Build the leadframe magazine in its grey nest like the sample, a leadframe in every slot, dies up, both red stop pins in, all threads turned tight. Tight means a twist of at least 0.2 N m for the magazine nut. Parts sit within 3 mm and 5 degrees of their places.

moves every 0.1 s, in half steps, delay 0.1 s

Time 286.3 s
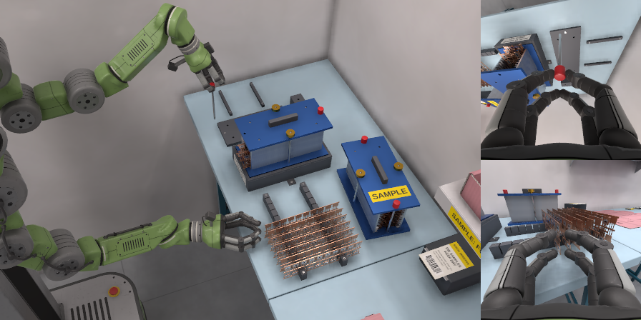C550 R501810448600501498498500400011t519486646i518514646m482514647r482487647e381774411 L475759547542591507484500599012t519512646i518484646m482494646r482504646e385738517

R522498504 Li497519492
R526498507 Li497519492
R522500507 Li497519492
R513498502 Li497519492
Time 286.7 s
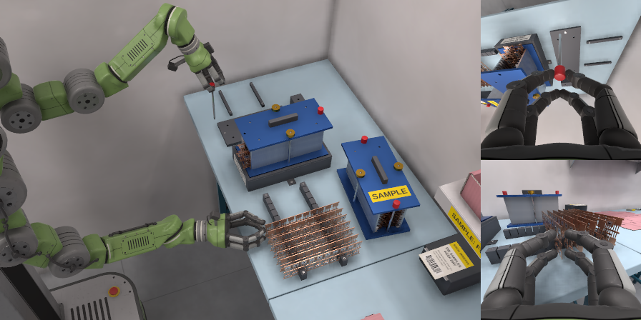C550 R505810449600499498498500400011t519486646i518514646m482514647r482487647e385774413 L475759547542591507484500599012t519512646i518484646m482494646r482504646e385738517

Li497519492
Li497519492
R497498499 Li497519492
Li497519492
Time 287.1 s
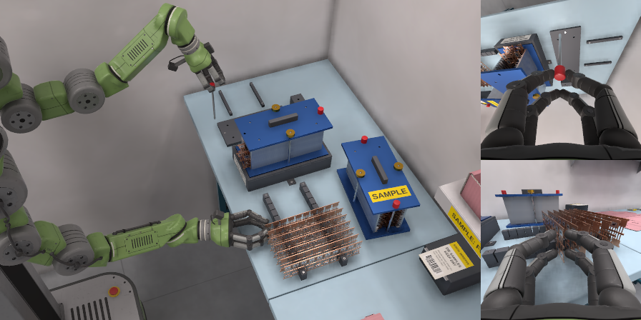C550 R507810449600499498498500400011t519486646i518514646m482514647r482487647e387774414 L475759547542591507484500599012t519512646i518484646m482494646r482504646e385738517

Li497519492
Li497519492
R497500499 Li497519492
Li497519492
Li497519492
Li497519492
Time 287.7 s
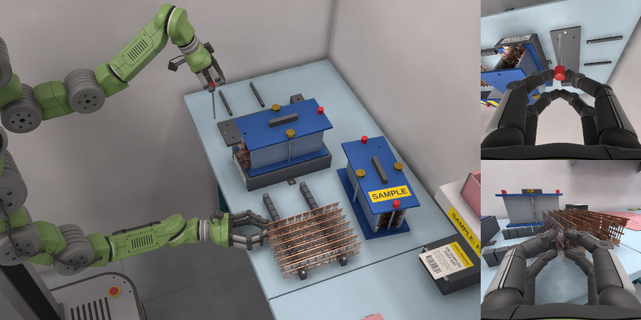C550 R507811449600499498498500400011t519486646i518514646m482514647r482487647e387774414 L475759547542591507484500599012t519512646i518484646m482494646r482504646e385738517

Li497519492
Rt500505500i500496500m500495500r500505500 Li497519492
R499498498 Li497519491
Ri500496500m500495500r500505500 Li497519491
R499498498t500505500i500495500m500499500r500505500 Li497519492
Rt500505500i500498500r500505500 Li497519492
